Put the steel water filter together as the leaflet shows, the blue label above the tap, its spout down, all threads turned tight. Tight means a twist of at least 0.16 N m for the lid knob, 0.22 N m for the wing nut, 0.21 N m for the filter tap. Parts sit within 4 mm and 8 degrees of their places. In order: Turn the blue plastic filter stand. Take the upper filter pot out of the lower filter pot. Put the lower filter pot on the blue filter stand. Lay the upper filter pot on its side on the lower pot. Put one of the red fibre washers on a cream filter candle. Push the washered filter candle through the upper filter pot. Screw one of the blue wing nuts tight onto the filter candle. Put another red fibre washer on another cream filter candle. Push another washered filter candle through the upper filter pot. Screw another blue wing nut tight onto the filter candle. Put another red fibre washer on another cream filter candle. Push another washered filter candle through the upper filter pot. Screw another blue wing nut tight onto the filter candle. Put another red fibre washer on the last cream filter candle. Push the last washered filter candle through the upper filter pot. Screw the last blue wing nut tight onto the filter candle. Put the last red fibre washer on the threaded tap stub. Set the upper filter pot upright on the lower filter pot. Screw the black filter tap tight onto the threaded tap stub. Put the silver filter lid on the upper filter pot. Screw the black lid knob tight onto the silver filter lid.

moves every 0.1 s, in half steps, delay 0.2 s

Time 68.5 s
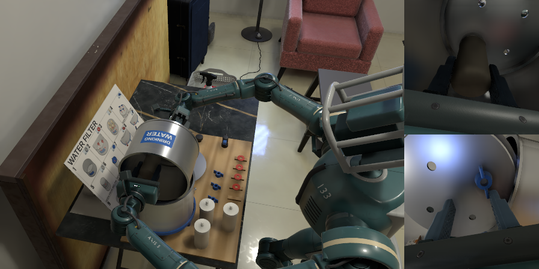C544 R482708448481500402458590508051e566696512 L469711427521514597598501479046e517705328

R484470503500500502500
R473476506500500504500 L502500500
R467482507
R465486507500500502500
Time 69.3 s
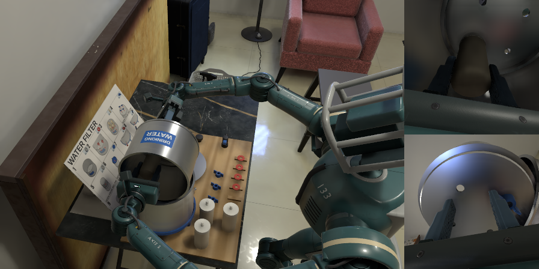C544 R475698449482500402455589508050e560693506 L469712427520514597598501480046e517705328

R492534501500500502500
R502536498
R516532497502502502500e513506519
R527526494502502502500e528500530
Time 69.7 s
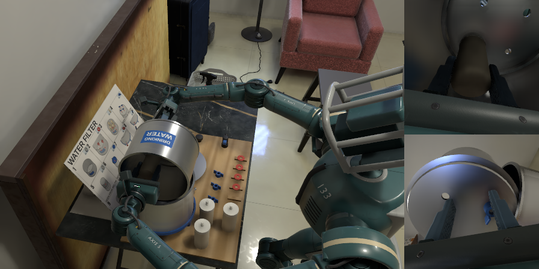C544 R471704449482500402453588508050e556696502 L469711427519515597598501481046e517705327

R533520493502500502500e528502530
R535518493500498502500e526502526
R535504493e528496526
R535492493500500502500
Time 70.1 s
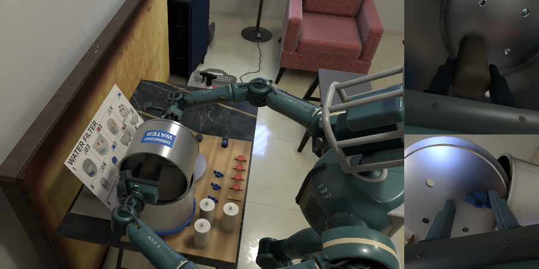C544 R475709448481500402452587509050e560698507 L469711427520515597598501479046e517705328

R529480492502500504500
R522472496
R510464497
R500462500500498502500
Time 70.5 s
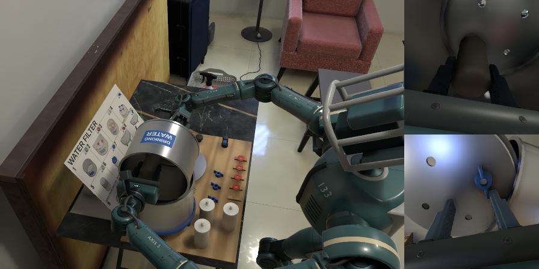C544 R482709447481500402450586510051e566696512 L469711427520514597598501479046e517704328

R486468501
R476474504500500504500
R469478506
R467482507
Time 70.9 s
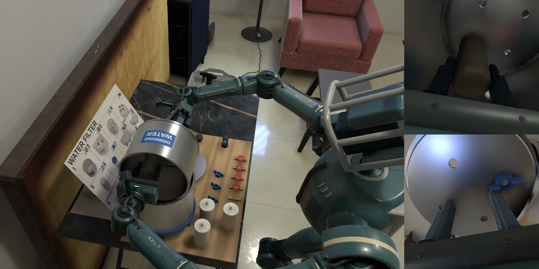C544 R482702447482500402449586510051e566693512 L469711427520514597598501480046e517704328

R467494507500500502500
R469508506502500504500
R474522504
R478530504
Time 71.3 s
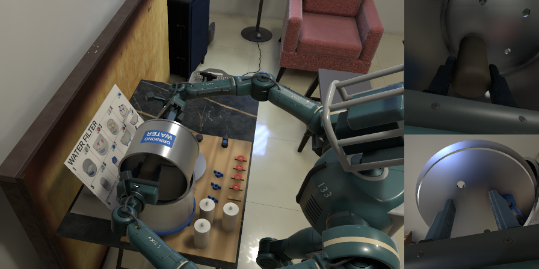C544 R476698448482500402448585509050e561693507 L469712427519514597598501480046e517704328

R488536501500500502500
R500536500
R514532495502502502500
R521528494503502508496
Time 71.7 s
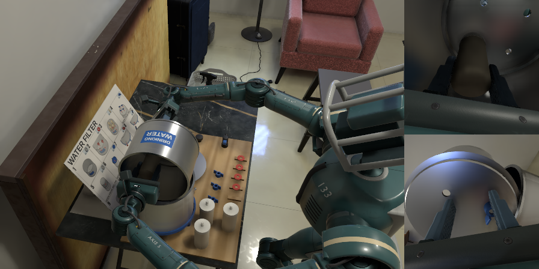C544 R471704449482500402446584510050e556696502 L469712427519515597598501481046e517704327

R515520493509500541500
R502514494516498576492e498514498
R494510496521500594500e494512494
R492508495519500592500
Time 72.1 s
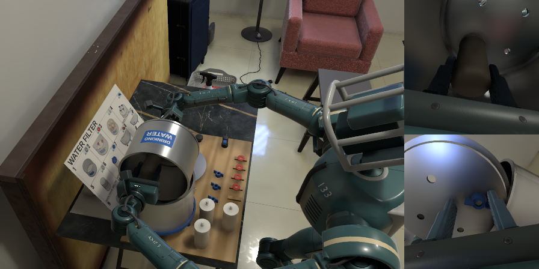C544 R474709448481500402436576512046e559699505 L469711427520515597598501480046e517704328

R494504498513500559500
hold
hold
hold
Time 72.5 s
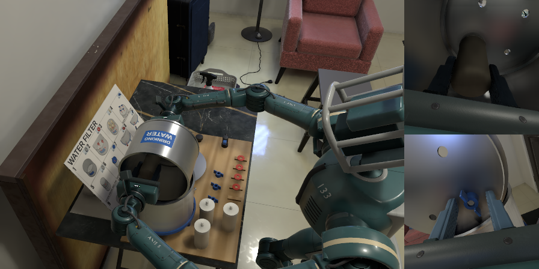C544 R473711447481500402405525518042e558702504 L469711427520514597598501480046e517705328

R502500500498500500500
R504498500498502502460
R502500500498502500460
R500500500500500500460
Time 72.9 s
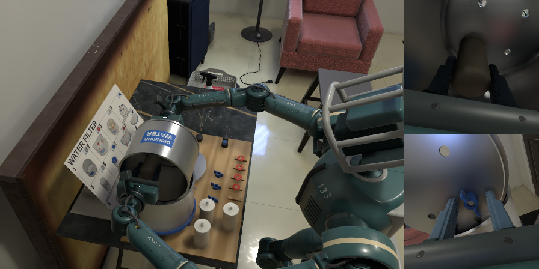C544 R473711447481500402405524518042e558702504 L469711427520514597598501480046e517705328

R500500498500500500500
hold
hold
R500500500500500500464
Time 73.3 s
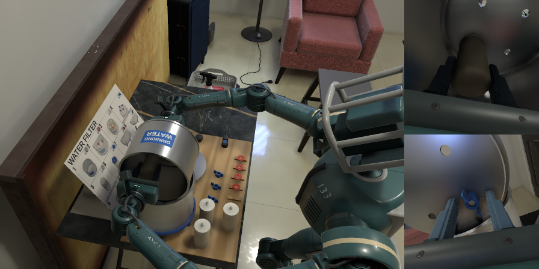C544 R473711447480499402405524519040e559703505 L469711427520514597598501480046e517705328

hold
hold
hold
R500500500498500494500
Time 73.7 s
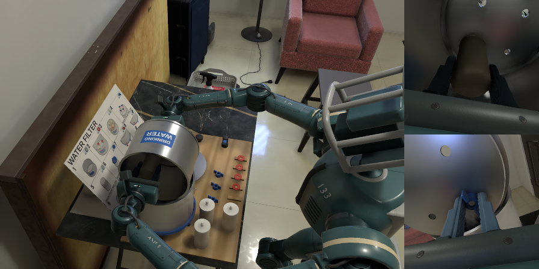C544 R473711447480499402405524519020e559703505 L469711427520514597598501480046e517705328

R500500500493500467500
R500500500487500439500
R500498500484498424500
R502500500484498422500e496482498
R502500498484500422500
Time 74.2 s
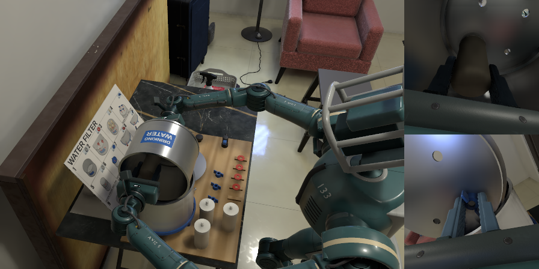C544 R473711447480499402413546517020e559702505 L469711427520514597598501480046e517705328

R502500498484500422500
R500500498484500422500
R500498498484498422500
R502498498482498422500
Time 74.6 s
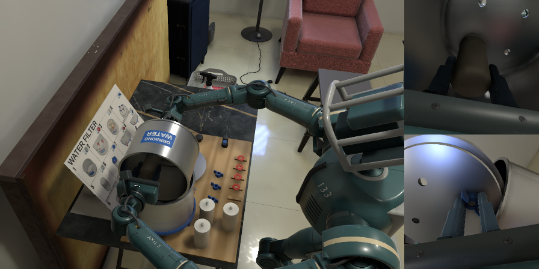C544 R473711447480500402451587510020e558699505 L469711427520514597598501480046e517704328

R500498498482500420500e498482498 Le500500498
R500498498482500420500
R500498498484500426500
R500498498488500451500
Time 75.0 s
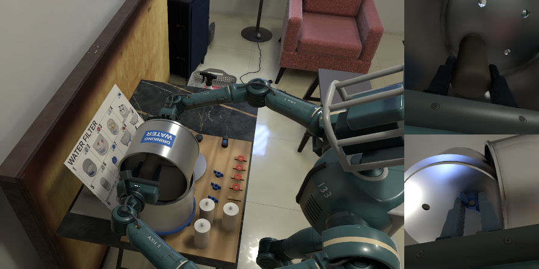C544 R473711447480500402506600499021e558696504 L469711427520514597598500480046e517704328

hold
hold
hold
R500498498498500496521 L498500500500500502510
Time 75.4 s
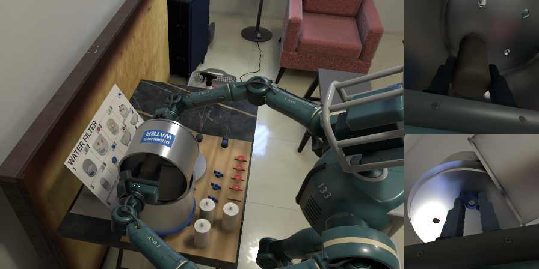C544 R473711447480501402539592492021e558695504 L469711427520514597598499480046e517704328

L498500500500500502506
hold
hold
hold
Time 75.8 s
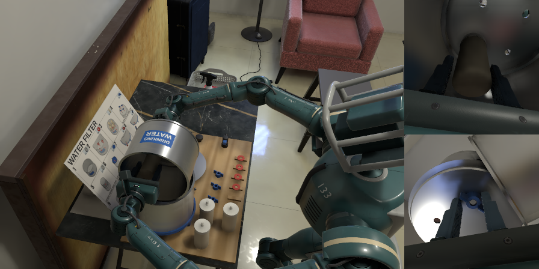C544 R473711447480500402540591492034e558694504 L469711427520515597598500480052e517704328

hold
R505500516 L497500484
R510502545502500504500 L491500457
R524510554513500519500 L486500427
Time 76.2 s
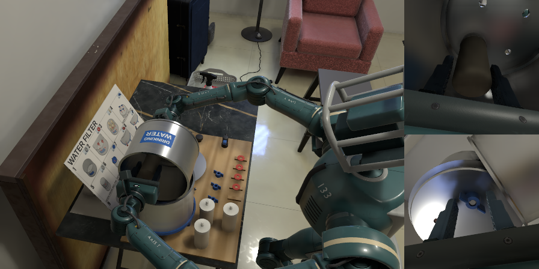C544 R473711447480500402541591492042e558695504 L469711427520515597598500480052e517704328

R537524537531500545500 L481500406
R547532516545498564500e549470544 L496502399502500500500
R550536502553494570500 L522504403506500498500
R550538496554488573500 L553506418510500497503
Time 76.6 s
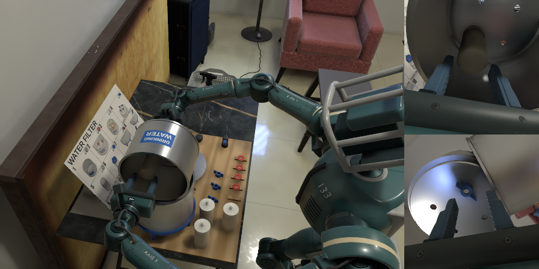C544 R478714456479507402526597501042e563694510 L466711413520515597598500480052e519704320

R550540496556482573500 L579506438514500497500
R550540498557478571500 L594508453516500497500e562522407
R550538498557474569500 L600510456516500495500e567518413
R550538500557470565500 L602510456516500495503e570514421
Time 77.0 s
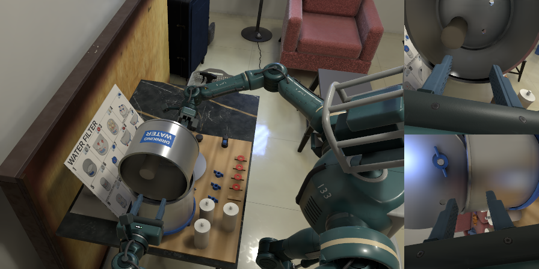C544 R489722456476532408472588538042e574688518 L476712396519508598598501481055e528709301

R550538500557464561500 L600510456518502495500e572510429
R550538500558460559500 L598508456518502497500
R550538500558456555500 L598510454516500497500
R550536500558452551500 L600510456516500495504
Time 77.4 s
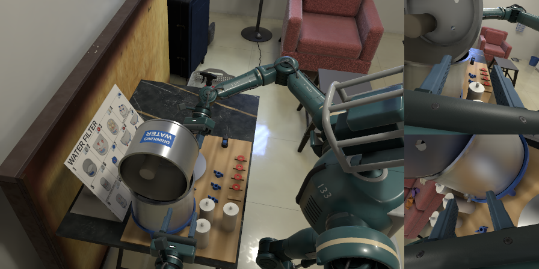C544 R499730456473555421428543554042e584685523 L498714387519495598598500481058e543712283

R552538502558448547500e522478504 L600510456516502495500
R552538502559442543500 L577508466514502497500
R552536502559440539500 L538504481
R550536502558438533500
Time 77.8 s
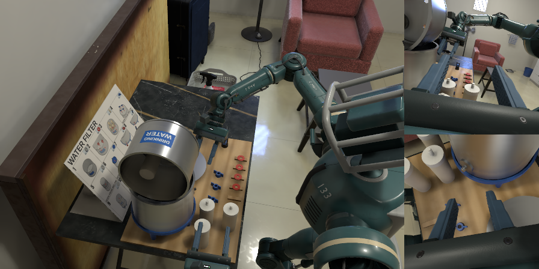C544 R510738456472574439405489530042e590682525 L519716378518483597598500482062e560709272

R550536502556434529500
R552536502556432523500 L500500502500500500500
R552534504557430519500e486494495
R552534504557428515500e479492490 L500500500
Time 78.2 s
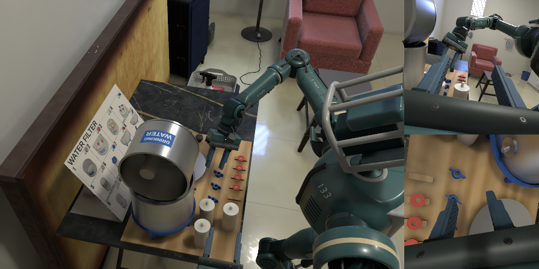C544 R521745456474588461411462475042e592678525 L524717376519479596598500481062e563708270

R552534502555426510500
R552532502554426504503
R554530502552426498500e455494480
R542524503540442497500e463510485
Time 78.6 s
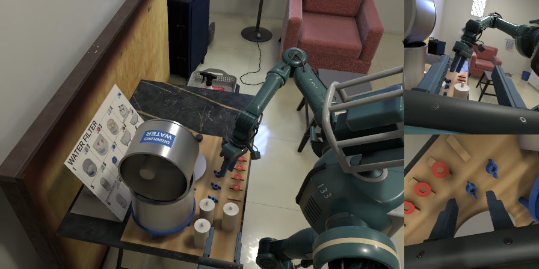C544 R533753457477596486444475421042e588676522 L524717376518480596598500481062e563708270

R520512502520472498500e480510494
hold
hold
hold
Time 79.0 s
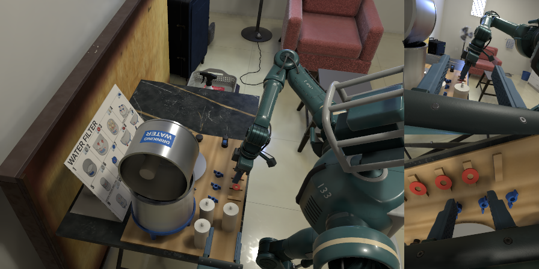C544 R541757458479598505481500402045e581677519 L524717376518480596598500481062e563707270

hold
R500500500500500500500
hold
L500502500
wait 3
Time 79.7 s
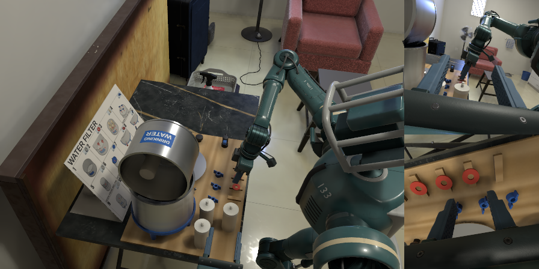C544 R541757458479598505481501402045e581677519 L524717376518480596598500481062e563708270

R504528496498498500500
R507556493
R506558494
R504542498e488532499
R502534500e496536504
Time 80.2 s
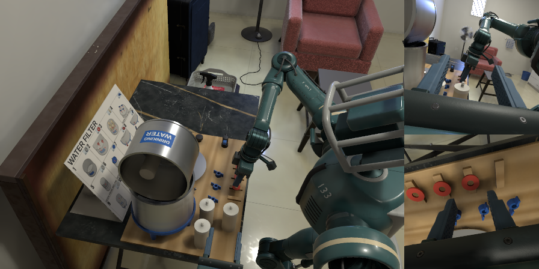C544 R542763457479598504482500402045e579680519 L524717376518480596598500481062e563708270

R500530500e496532502
R498518500
hold
hold
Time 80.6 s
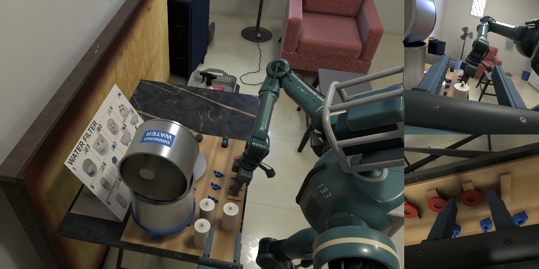C544 R542771457479598504481500402045e577687519 L524717376518480596598500481062e563708270

R502500500500500498460
R502500500500500498460
R500498500500500500460
hold
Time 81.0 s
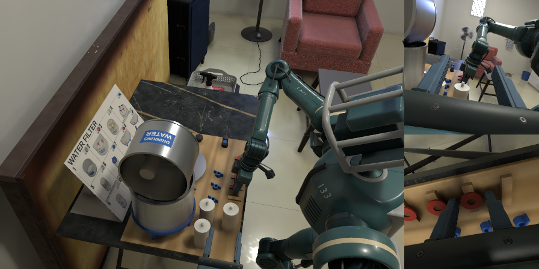C544 R542772457480598504481500402036e577687519 L524717376518480596598500481062e563708270

hold
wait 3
R498460494
R497418486
R493406465
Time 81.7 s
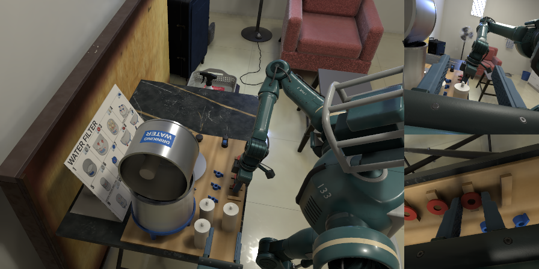C544 R542772457480598504481500402029e577687519 L524717376518480596598500481062e563708270

R488416447
R485420437e455444454
R485422433e456442448
R484432428e454450444
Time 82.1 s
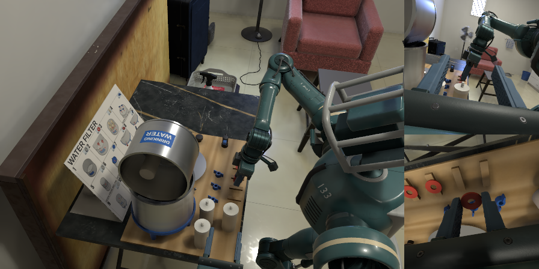C544 R541754450479598504481500402029e575678516 L524717376518480596598500481062e563708270

R482446424e451460438
R480468418e445474431
R479486416e444484425
R481502416e448490424
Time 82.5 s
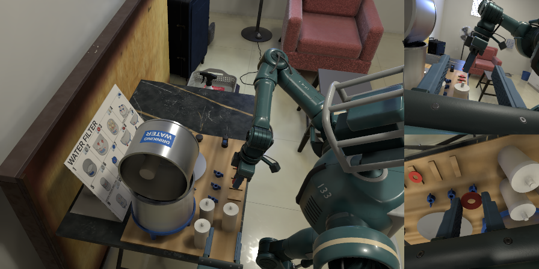C544 R537740435480598504481500402029e565667504 L524717376518480596598500481062e563708270

R482508422e455494430
R488506451
R495502482
hold
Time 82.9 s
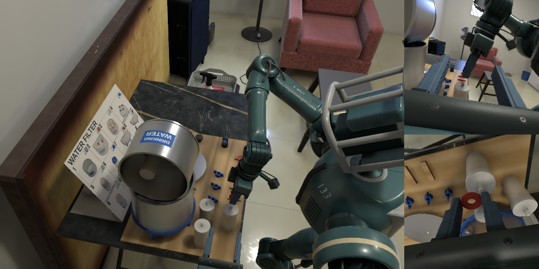C544 R533739417480598504481500402029e554664487 L524717376518480596598500481062e563708270

hold
hold
hold
R500500502
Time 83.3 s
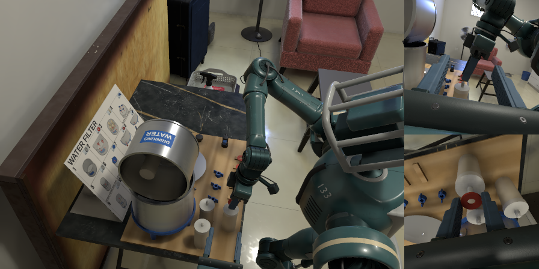C544 R533739415480598504481500402029e553664485 L524717376518480596598500481062e563708270

R500500504
hold
hold
hold
R498514498
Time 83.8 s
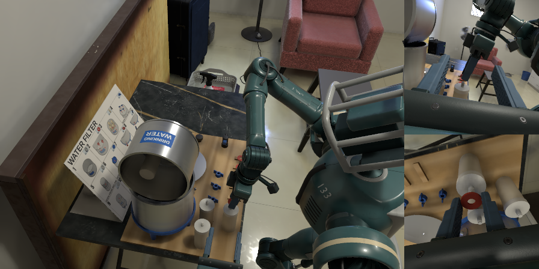C544 R533739416480598504481500402029e553664485 L524717376518480596598500481062e563708270

R496528498
R496528500
R498522500
R500518500
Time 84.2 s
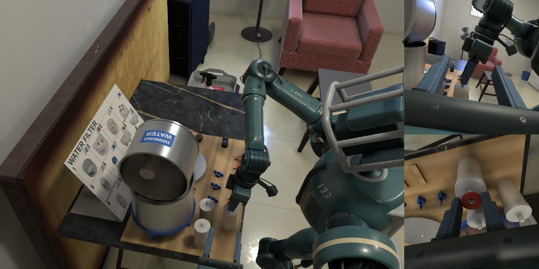C544 R532743415480598504482500402029e552666485 L524717376518480596598500481062e563708270

R500516500
R500510500
R500504500500500500533
hold
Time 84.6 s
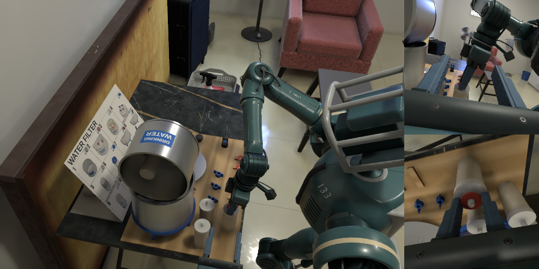C544 R532746415480598504481500402029e551668484 L524717376518480596598500481062e563708270

hold
hold
hold
hold
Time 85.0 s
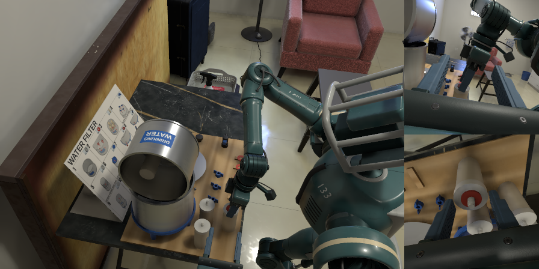C544 R532746415480598504481500402055e550668484 L524717376518480596598500481062e563708270

hold
hold
R500522500
R500542502500500500460
R502534500500500500460
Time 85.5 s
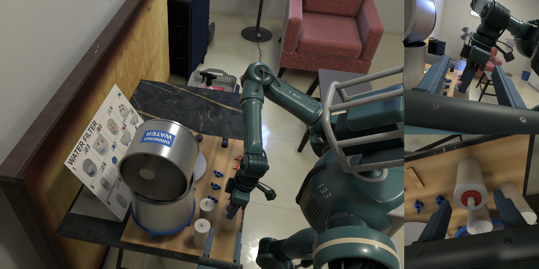C544 R532747415479598504481500402062e550668484 L524717376518480596598500481062e563708270

R502512500500500500460
R500500500500500500460
R500500500498500500490
R500500500500500500490
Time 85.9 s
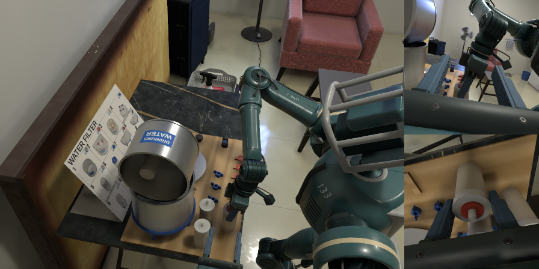C544 R532752415479598504481500402049e549672483 L524717376518480596598500481062e563708270

R500500500500500500490
hold
hold
hold
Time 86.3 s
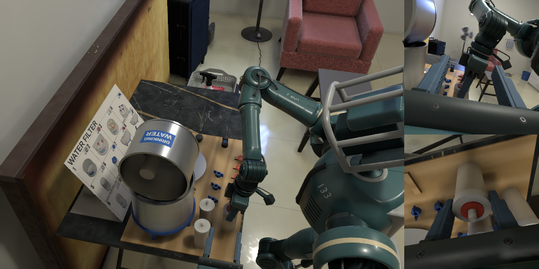C544 R532752415480598504481500402049e549672483 L524717376518480596598500481062e563708270

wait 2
R500470498498500500500
R498438496492500501500
R497418490477500506500
R495416484465500507500e543484560
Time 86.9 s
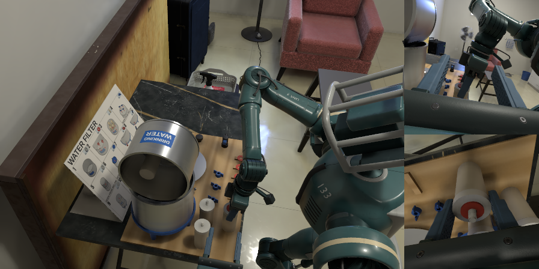C544 R532750415480598503481499402049e549671484 L524717376518480596598500481062e563708270

R493418481457500509500e547496566
R494424479455500510500e547506566
R494436479453500510500
R494446479455498508500
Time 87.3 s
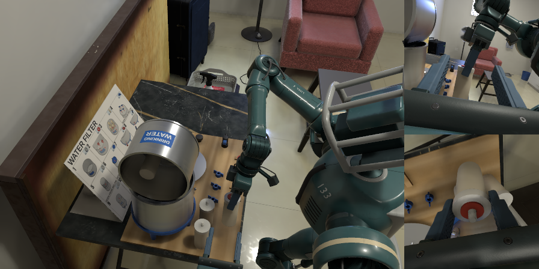C544 R531733412475595481482476405049e558667496 L524717376518480596598500481062e563708270

R494454479455500508500
R494458479455500510500
R494462479453500510500
R495466482453500510500
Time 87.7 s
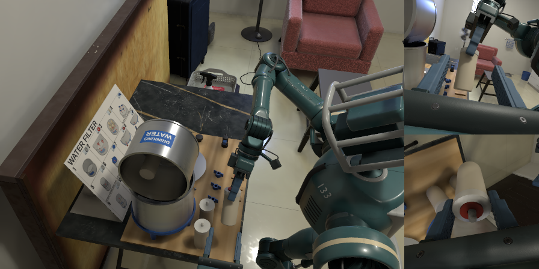C544 R530721408470582451484445418049e566673507 L524717376518480596598500481062e563708270

R495468484453500510500
R495468484453500508500e526542524
R493466483453500508500
R495468486457500509500
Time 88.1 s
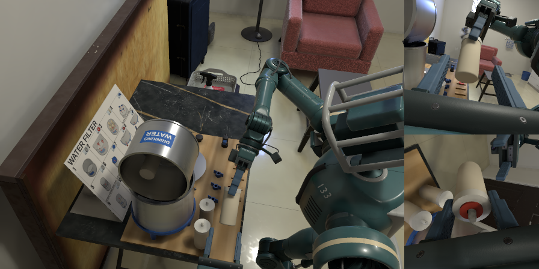C544 R529713404465558427489420441049e572684515 L524717376518480596598500481062e563708270

R499480492473500506500
hold
hold
hold
